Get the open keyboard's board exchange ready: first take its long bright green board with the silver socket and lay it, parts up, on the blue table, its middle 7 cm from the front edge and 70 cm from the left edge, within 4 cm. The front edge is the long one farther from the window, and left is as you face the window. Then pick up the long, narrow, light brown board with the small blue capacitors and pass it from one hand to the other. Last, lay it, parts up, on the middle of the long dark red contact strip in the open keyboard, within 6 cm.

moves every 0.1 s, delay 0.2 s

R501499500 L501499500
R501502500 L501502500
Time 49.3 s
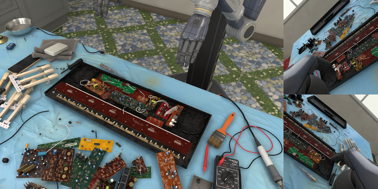C546 R470607466500600500449500414096t515488623i521606624m504606625r487607622l472604602e486608545 L541624413500600500551500586096t515512623i521394624m504394625r487393622l472396602e606625459

R502509501e501509500 L502510501e501509500
R502516501e499517500 L502516501e500518500
R501517500e497518499 L501517500e498520499
R501512500e498513499 L500512500e498514499
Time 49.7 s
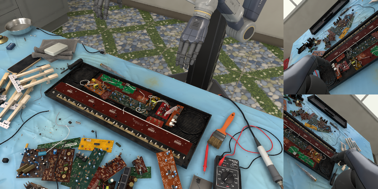C546 R471610466500600500449500414096t515488623i521606624m504606625r487607622l472604602e486610545 L541627413500600500551500586096t515512623i521394624m504394625r487393622l472396602e607626460

hold
hold
hold
hold
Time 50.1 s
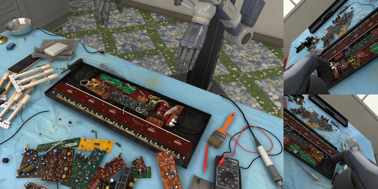C546 R470614466500600500449500414096t515488623i521606624m504606625r487607622l472604602e486616545 L541631413500600500551500586096t515512623i521394624m504394625r487393622l472396602e606633459

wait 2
Ri499500500m500491500r500498500 L502500500
Ri497500500m500470494r500475500l501490505
Ri495500500m501447474r501445484l504460505
Ri495500500m502449453r502440459l507438484
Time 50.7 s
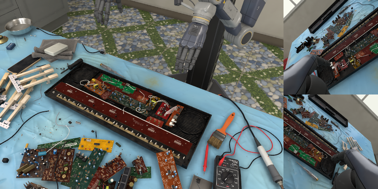C546 R470614466500600500449500414096t515488623i521606624m504605625r487606622l472604602e486616545 L541631413500600500551500586096t515512623i521394624m504394625r487393622l472396602e606632459

Rm502469457r503461446l506447457
Rr501487461l503474456
Rr501499483l500497472
Rm500500497r500500495l500501493
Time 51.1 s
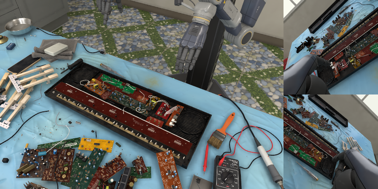C546 R470614466500600500449500414072t515488623i516605624m506545583r489541584l478542589e486616545 L541631413500600500551500586096t515512623i521394624m504394625r487393622l472396602e606632460

Rm500500499l501500498
Rr500500499l501500498
hold
hold
hold
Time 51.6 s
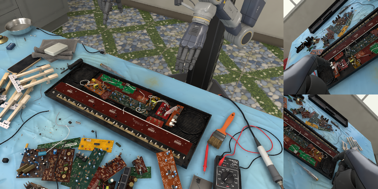C546 R470614466500600500449500414072t515488623i515605624m506544575r490540566l479539561e486616545 L541631413500600500551500586096t515512623i521394624m504394625r487393622l472396602e606632460

hold
R501500500t500501500i500498501 L501500499
R502502498500497500500t500509502i500485502 L502500494499500501500
R503505495500494500500t500511501i500483499 L503501486498501502500
R505509490499490500500t500514500i500487497 L504503473496502503500
R506513486499486500500t500512495i500490487 L506504462495502503500
R507516483500483500500t500511490i501489484 L507504455494502504500
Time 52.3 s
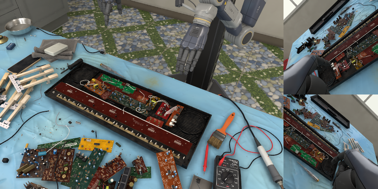C546 R471616465500600500452500412058t515495624i515592626m506544575r490540566l479539560e486616545 L541631409499600499552502585096t515512623i521394624m504394625r487393622l472396602e607633459

R507518482500482500500t500512484i501489487 L507504452493502505500
R507518482499482500500t500510487i501490494 L508504451493503505500
R507517483498482500500t501511491i501490498 L508504450493503505500
R508517483499481500500t502511497i501495500 L508504450493502505500
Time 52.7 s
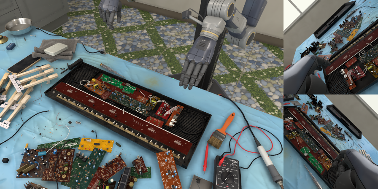C546 R473623458501600500475500403034t516511615i516577609m506544575r490540566l479539560e488618544 L543633390493599490554512583096t515512623i521394624m504394625r487393622l472396602e608632457

R507517482499481500500t501506499 L507504450493502505500
R507517482499482500500t500504498i501496498m500500499r500500499l500501499e492496492 L507504450493503505500
R507518483499482500500t499498500i500498500m500500499r500500501 L507505451493503505500
R507518483499482500500t500501500m500500499r500500501 L507504454493502505500
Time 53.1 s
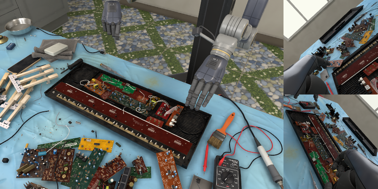C546 R476631450501600499504499400018t517524607i517569608m506544575r490540566l479539560e487618541 L545635368486597481557523579096t515512623i521394624m504394625r487393622l472396602e608631451

R507517482499482500500t500503499i500496499r500500499 L506503458494502505500
R506517482499482501500t501512496i502488495m500500497r500500497l500500498 L505502469495501504500
R506517483499481500500t500502500i500499500m500500501r500500499l500499500 L503501481496501502500
R507517483499481500500i499505502r500500501 L501500492
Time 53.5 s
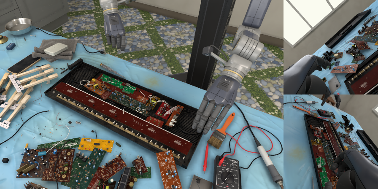C546 R479639441502600499531498405015t517525606i517567607m506544573r490540566l479540559e484616536 L548638347479594474558534574096t515512623i521394624m504394625r487393622l472396602e607627443

R507517483499482500500t500495502l500500501
R507518483499482500500
R507518482499482500500
R507517482499482500500
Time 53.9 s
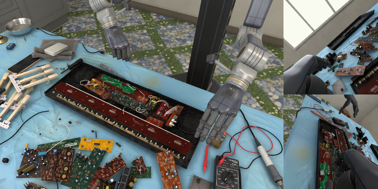C546 R481647433502600498557497418012t517527606i517567608m506543574r490540566l478539559e480613527 L548638341477593471558537573096t515512623i521394624m504394625r487393622l472396602e607626440

R506517483499482500500
R506519485499482500500
R505522488499483500500
R504524493499485501500e502491474
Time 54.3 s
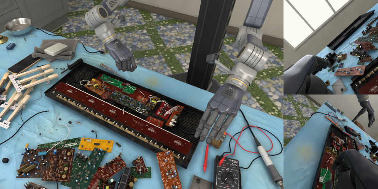C546 R484655425503600498577496437014t517526606i517568608m506543574r490540566l478539559e479610514 L548638341477593471558537573096t515512623i521394624m504394625r487393622l472396602e607626440

R502523497499487501500
R501519499500491500500 L501499501
R501512500500495500500
R500505501
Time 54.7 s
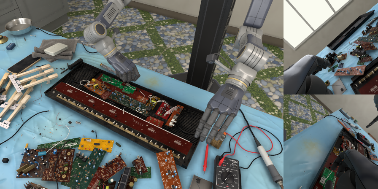C546 R485666421503600498590496457014t517526606i517568608m506543574r490540566l478539559e480606503 L548638341477593471558537573096t515512623i521394624m504394625r487393622l472396602e607626440

hold
hold
R501499501
hold
